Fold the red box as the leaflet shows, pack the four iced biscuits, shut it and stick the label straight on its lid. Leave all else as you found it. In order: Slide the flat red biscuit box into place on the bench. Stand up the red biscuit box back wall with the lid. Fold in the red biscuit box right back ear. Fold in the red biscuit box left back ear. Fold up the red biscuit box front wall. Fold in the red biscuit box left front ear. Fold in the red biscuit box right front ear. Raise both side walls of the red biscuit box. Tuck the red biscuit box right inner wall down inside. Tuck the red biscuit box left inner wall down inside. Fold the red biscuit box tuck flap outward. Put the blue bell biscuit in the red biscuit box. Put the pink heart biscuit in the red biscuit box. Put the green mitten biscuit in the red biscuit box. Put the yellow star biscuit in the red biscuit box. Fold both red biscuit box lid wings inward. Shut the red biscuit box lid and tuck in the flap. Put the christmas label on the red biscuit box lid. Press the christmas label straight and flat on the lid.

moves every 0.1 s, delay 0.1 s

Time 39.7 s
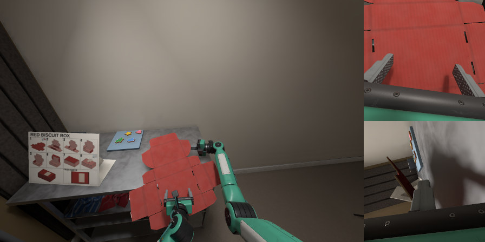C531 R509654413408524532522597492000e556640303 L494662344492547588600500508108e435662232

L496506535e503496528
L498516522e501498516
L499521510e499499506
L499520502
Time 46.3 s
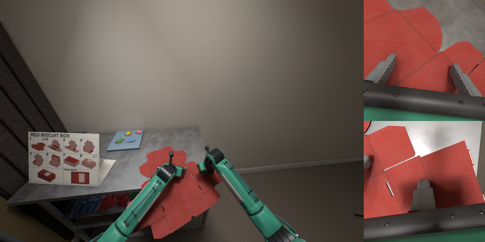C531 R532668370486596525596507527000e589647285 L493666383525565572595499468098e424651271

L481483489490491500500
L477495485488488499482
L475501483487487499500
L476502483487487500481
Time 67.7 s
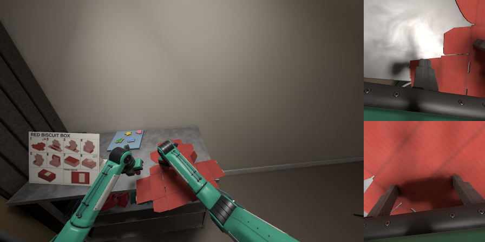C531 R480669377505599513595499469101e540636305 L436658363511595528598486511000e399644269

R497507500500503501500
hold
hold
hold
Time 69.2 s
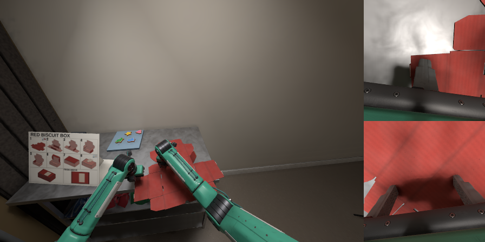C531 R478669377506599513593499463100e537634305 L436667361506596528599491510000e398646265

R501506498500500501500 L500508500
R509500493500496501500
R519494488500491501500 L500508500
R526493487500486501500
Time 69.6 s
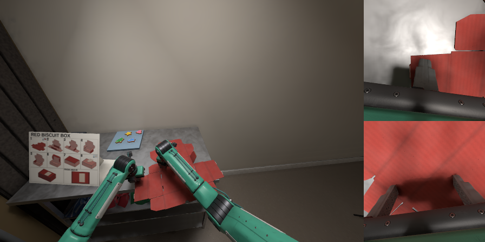C531 R478669377506599514594500465100e539636305 L436668361506596529599491511000e399646265

R528495487500483500500
R525498491499483500500
R521499496499483500500
R519500498500482500500e527499503
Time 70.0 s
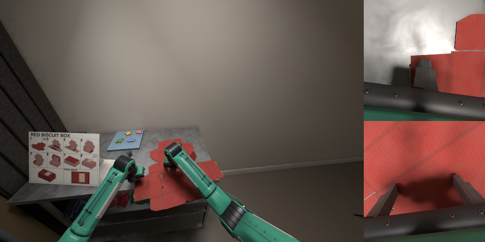C531 R490667371501599514599500490101e552640302 L436668361506596529599491511000e398646265

R519499499500482500500
R519499500500483500500
R517502500500484500500
R511509500499490500500
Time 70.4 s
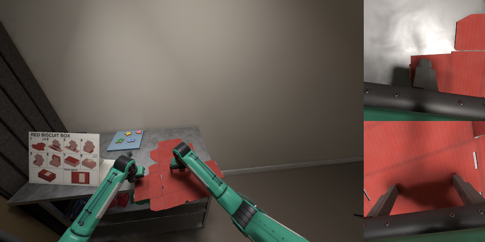C531 R499667371497599514599500517101e563640303 L436668361506596529599491511000e398646265

R503513500
R500509499500500500500
hold
hold
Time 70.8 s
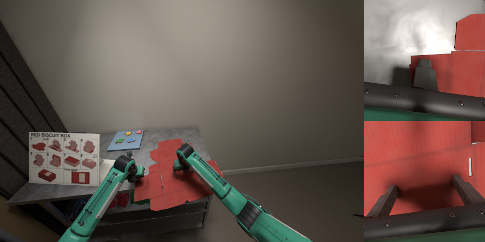C531 R501669371496599514597500526101e567641302 L436668361506596529599491511000e399646265

R502486503500501501484
R504467508500501501460
R507465515501502502465
R509478517501502502460
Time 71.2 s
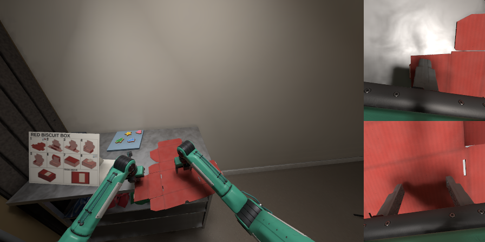C531 R502662373496599514597500525065e567639304 L436668361506596529599491511000e398646265

R510486517501502502472
R511488519502502502470
R517491529504503503500
R523494538505504503500
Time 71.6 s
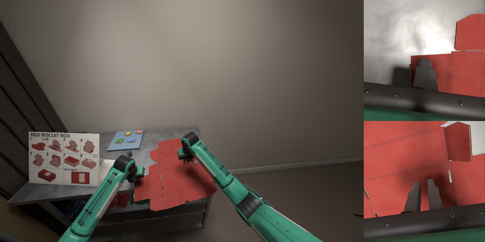C531 R507655380493598517598503522002e568635309 L436668361506596529599491511000e398646265

R526501534504504502500
R525508524503503502500
R523514513
R520517507
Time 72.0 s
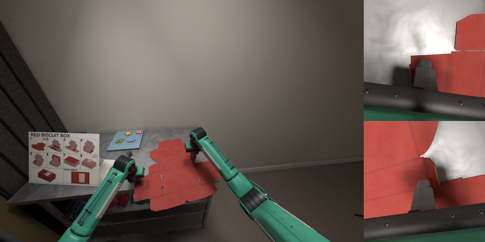C531 R517655394491597523598506517000e573632311 L436668361506596529599491511000e398646264

R517520504
R513520503
R508519502
R504516501
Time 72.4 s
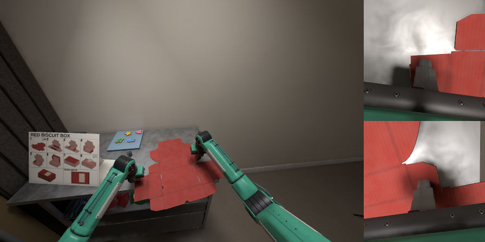C531 R525663397490597523598506517000e577633309 L436668361505596529599491511000e398646264

R502514500
R500511499 L499508501500501500500
R499505495500504500500 L495508507500504500500
R498504490500508500500 L491508514500507500500
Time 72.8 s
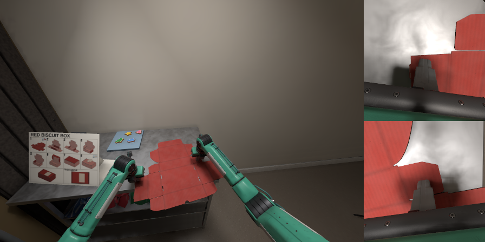C531 R526669397490597523598506517000e577635307 L436668361506596529599491510000e398646265

R497505488499509500500 L488508518500508500500
R496505487499508500500 L487508518500508500500
R495505487499508500500 L487509518500509500500
R495505488499508500500 L488508517500508501500
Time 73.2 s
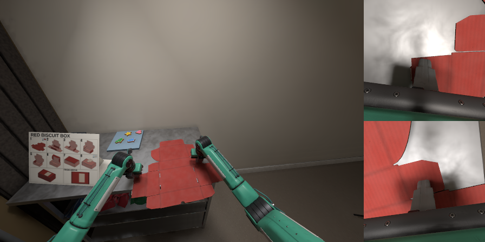C531 R525669394493597525600506506000e576637304 L432668367509596528600491500000e396643269

R496505492 L492508511500505501500
hold
hold
L498508501
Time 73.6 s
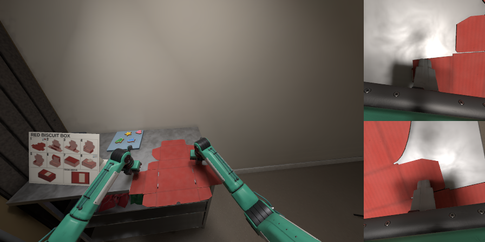C531 R524669391495597526600505498000e576639302 L429668372511596527599491490000e394641272

R499501498 L498505501500500500514
R501484499499500502500 L503492499501500500507
R504465501499501505500 L511478496503501500519
R507465504500501511500e509493507 L525477492507504499500
R510478506500501516500e510497500 L537487488510507499528
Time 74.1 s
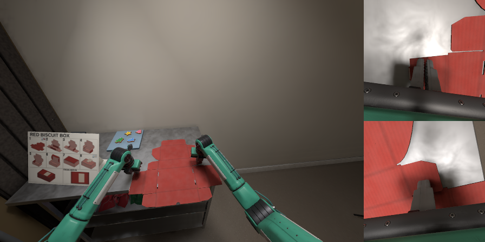C531 R526662390492597525600509497000e577638302 L432664370512595528599491490007e395640271

R512488508500501518500 L543495487511507498500
R511492509500501518500 L544497488512507498516
R511494510500501518500 L543499488512508498500
R510494510501501518500 L542499488511508498515
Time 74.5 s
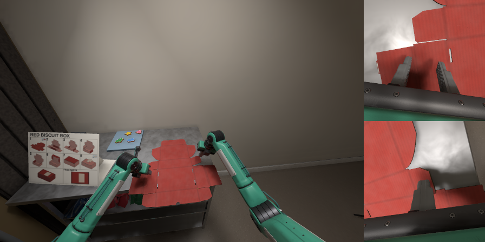C531 R530655394468592525594534496000e581638301 L449660366517589542597491478051e398645266

R510494509501502518500 L542499488511507498500
R510493509501502518500 L543498488511507498516
R509494510501501518500 L543498488511508498500
R508495510500501518500 L542498488512508498516
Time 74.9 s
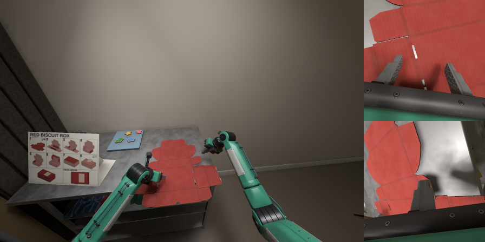C531 R534652399445579527581558494000e582640299 L468659361525581554594494466082e404650260

R507496511500501518500 L542498487512507498500
R506496511501501518500 L541498487511507498510
R504498511501502518500 L536504489509507498500
R502500512500502518500 L526510491508505498500
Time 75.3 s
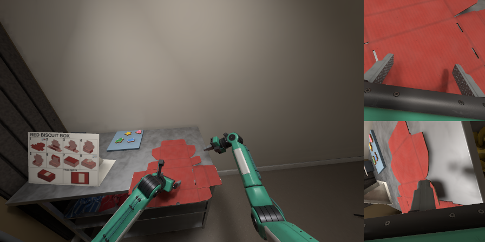C531 R537651403428564527565576493000e581640299 L484659356532571563590498457107e410654255

R499503513500501518500 L514515494
R496504514501501518500 L504516497
R495506514501501517500 L499514499
R495506513500501516500 L499511499501500500500
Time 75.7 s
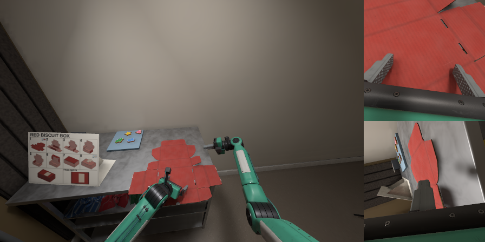C531 R538652410412538529538592492000e576638302 L494665354537564567588500452108e413656251

R497504508500501510500 L499506499507500501500
R498501502 L499506498513500502500
L499506498516500502500
L499506499516501503500
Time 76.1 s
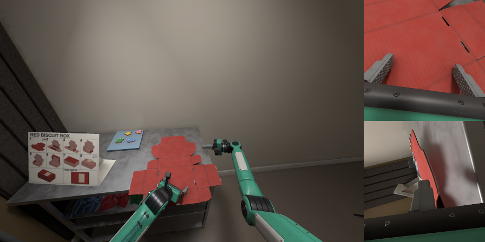C531 R537655414408523530522597492000e573636306 L494666354537558572588504452108e413657245

L499506499515501503500
L499505499515500503500
L499505499515500503500
L499505500514500503500
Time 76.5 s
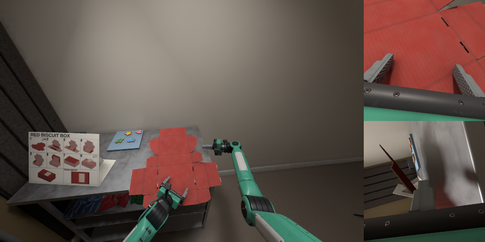C531 R536655415408524530523597492000e573636307 L494666354536536586587520455108e415659235

L499505500508500502500
hold
L498504501499499501500
L498504502
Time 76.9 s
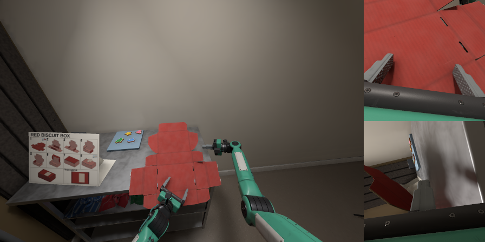C531 R536654415408524530523597492000e573636307 L494666353536523590587528459108e420661228

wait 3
R500499499
hold
hold
R499499499
hold
hold
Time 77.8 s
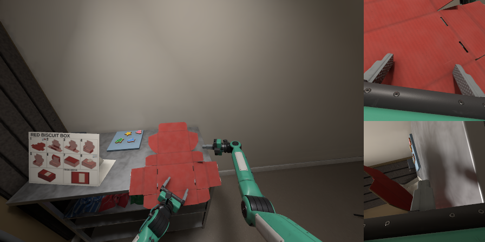C531 R536654415408524530523597492000e573636307 L494666353535523591587528459108e420661228

R483499499 L498505503492499500500
R466499498 L497505503487499500500
R459500498 L496506503490500500500
R461499498 L497506502
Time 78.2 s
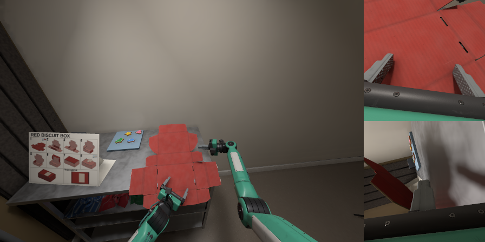C531 R527654414408524530523597492000e569637306 L494666354536532588587523456108e417660232

R461499498 L498506501
R464499498 L498506501497499501500
R478499499 L498506502491499501500
L498507503485499500500
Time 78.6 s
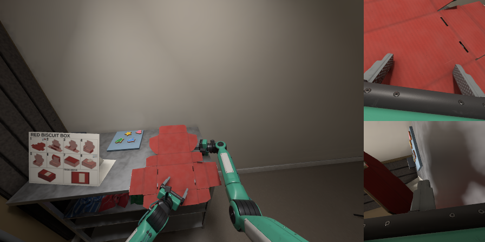C531 R511654413408524530523597492000e560639305 L494666353536535586587521455108e415659234

L498508503481499499500
L498509502480499499500
L498510502481499500500
L498511501482498499500
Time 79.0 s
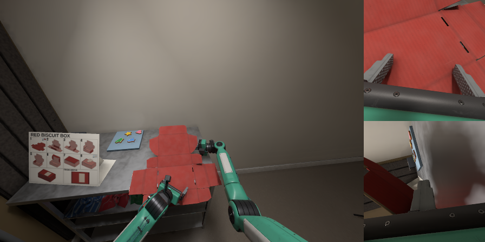C531 R511654414408524530523597492000e559639305 L494666354537554575587507452108e413658244

L499510503488493496500e510501509
L500509506496487494500
L501509507500484495500
L502509506502483496500
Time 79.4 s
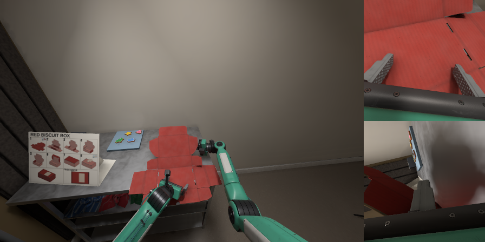C531 R511654413408524530523597492000e560639304 L494666356531559574593497463108e417658247

L502509506502483496500
L501509506502483495500
L500509506502483496500
L500511506502483497500
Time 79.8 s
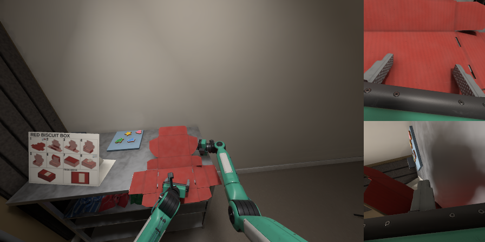C531 R511654413408524530523597492000e559639304 L494666360513551585599497487108e433661240

L500515506502483500500
L500518505502485502500
L498519503499491501500
L497519500496496501500
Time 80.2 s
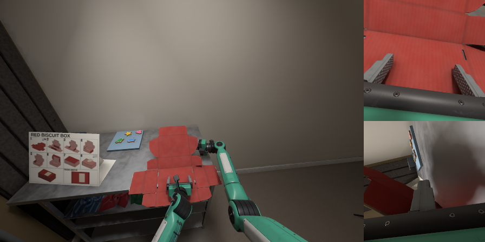C531 R511654414408524530523597492000e559639305 L495666363493543590600499508108e450661236

hold
hold
R499500500
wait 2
R499500501
hold
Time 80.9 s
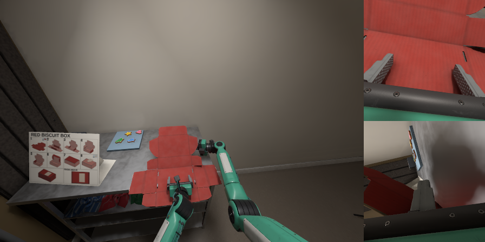C531 R511654414408524530523597492000e559639305 L495666364491542590599499510108e452660236

R499500500
R499500500
hold
R498496496500496500500
R497489489500489502500
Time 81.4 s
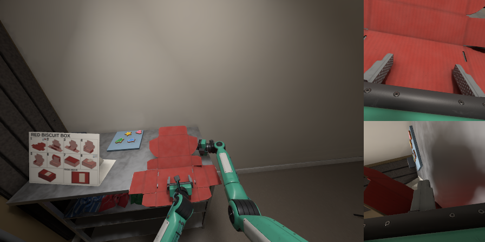C531 R510654414407524529523597492000e559639305 L495666364491542590599499510108e452660236

R497484482501483502500
R498482476501481502500
R500482472500481501500
R502484467500481499500
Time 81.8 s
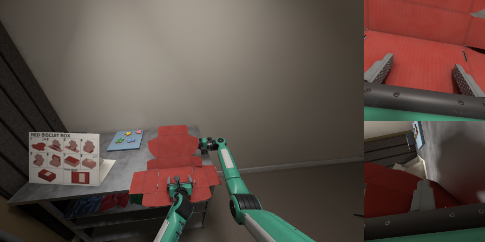C531 R510647405402520506520598499000e561635309 L495666364491542590599499510108e452660236

R502491464500481498500
R502503460500481496500
R501514460501486493500
R498525462502495489500
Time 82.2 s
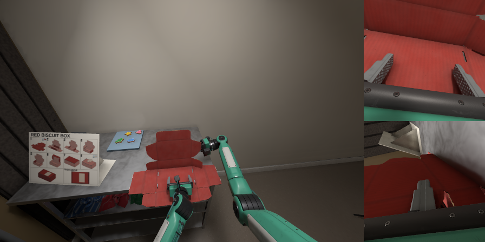C531 R511644391404523482523597505000e564635309 L495666364491542590599499510108e452660236

R496527467502502486500
R494525470501507485500
R495530471500509483500
R495533474500507482500
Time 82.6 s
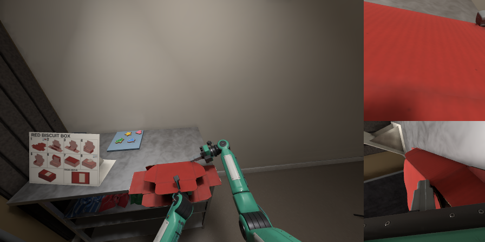C531 R512650379410541489541591508000e568645297 L495665364493542591599496510108e452660237

R496541474498503482500
R499501502500500500514 L499501502500500500500
R499502506499499503505
R499504503
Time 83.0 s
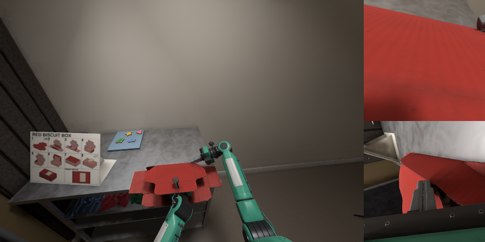C531 R513647378411546497546588508009e571648291 L495664364494538592599494509108e451660235

R500508495499499496500
hold
hold
R499504498
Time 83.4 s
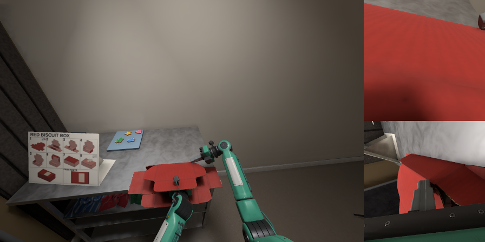C531 R512648376413548496548587507000e570648290 L495664363493540591599495510108e452660235

R499503499
R499502499
R499502499 L500500499
R499502499
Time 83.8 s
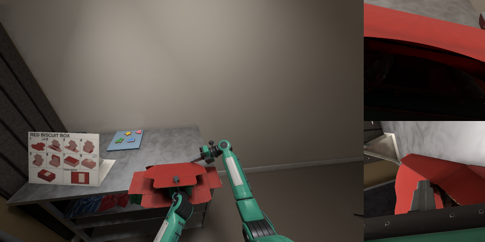C531 R512648376413549496549587507000e571648290 L495665363493541591599495510108e452660234

R499501499
R499501500 L499500499
R499501500
hold
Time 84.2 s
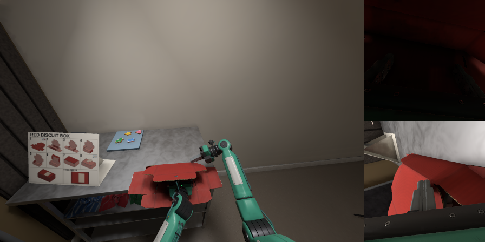C531 R512647376413549496549587507000e571647291 L495665363493541591599495510108e452660234

hold
L496500495496502502500
L494502491493503503500
L495505493495503502500
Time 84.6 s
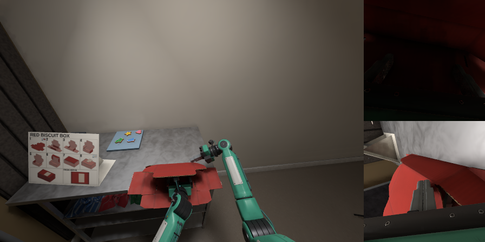C531 R512647376413549496549587507000e570647291 L494665362494544589600498508108e451660234

L497510496
L498513498499500501500
R499502501 L498519498
R498505511498498499500 L498520499
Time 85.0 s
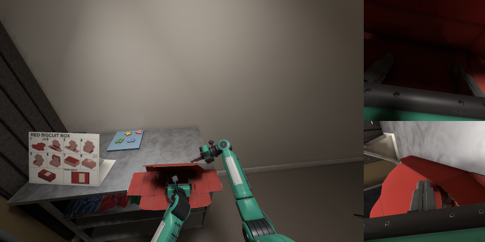C531 R512648377413549496549587507000e571647292 L494666361495545589600499506108e449661235

R496509522496496499500
R497514528496497499500
R499517527
R500517522500500499500
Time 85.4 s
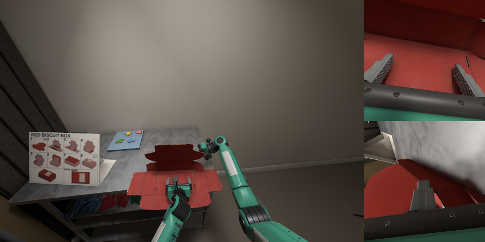C531 R512652386414550490549587505000e569642301 L494666362495543590600499506108e449661234

R500515519
R503514518
R509513516
R526505511
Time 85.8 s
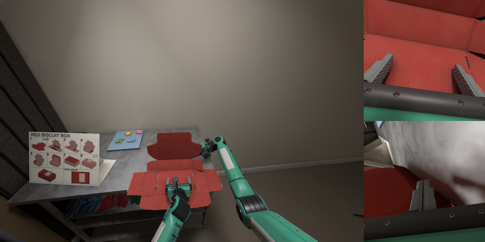C531 R513659394414550489550587506000e568636308 L494666362495543590600499506108e449661234

R542496506501500499506
R547492502502498499500
R542491501504496500509
R528490499507492499500
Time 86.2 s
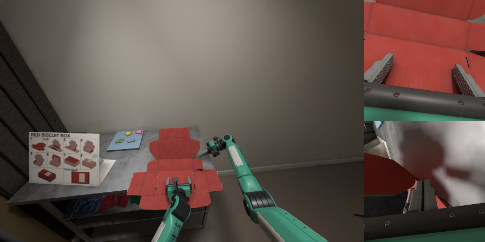C531 R530657396414551489550586509009e575633310 L494666362495543590600499506108e449661234

R514491496510489498507
R505492494512488499500
R501493493512487499506
R500493494512487498500
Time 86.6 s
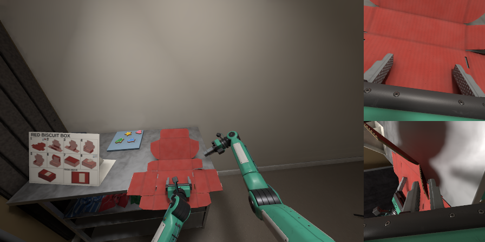C531 R537654394417554484548582530022e580630312 L494666362495543590600499506108e449661234

R499493494512487498507
R499493494512487499500
R499494495512488499507e508494502
R499494494512488499500e514493501
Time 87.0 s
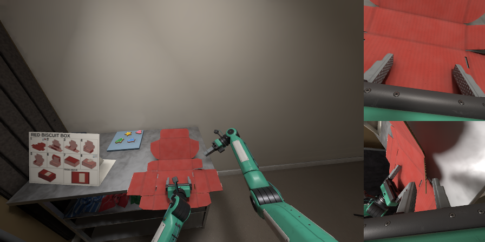C531 R537651392422559478541574554036e582629312 L494666362495543590600499506108e449661234

R499494494511488499500e514492502
R500496497506493499500e509495502
hold
hold
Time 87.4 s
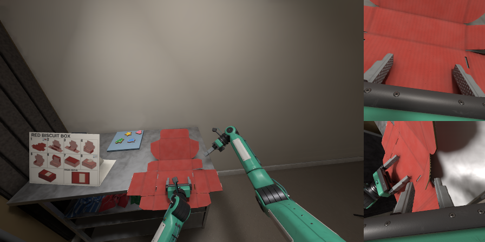C531 R537649390426563476534565568036e587626313 L494666362495543590600499506108e449661234

R498500500500500500500
R498501500499500500496
R495505499493502500500
R492509498488505500494
R490511498485507500500
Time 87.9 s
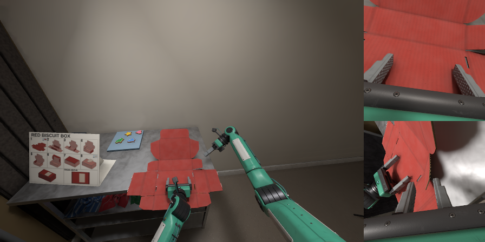C531 R536650389426562474534568564032e586626313 L494666362495543590600499506108e449661234

R489512498485507500497
R486513497487505500500
R484514495491504500500
R482513494494502500500
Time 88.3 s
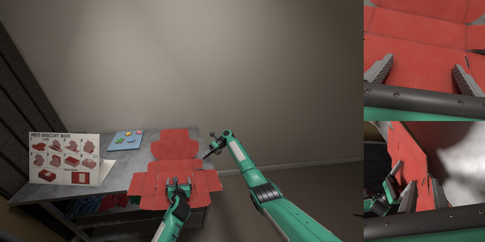C531 R531655388423556468540580545026e582627314 L494666362495543590600499506108e449661234

R482512494497501499496
R482512494499500499500
R484512494499500500500
R490507497499500500500
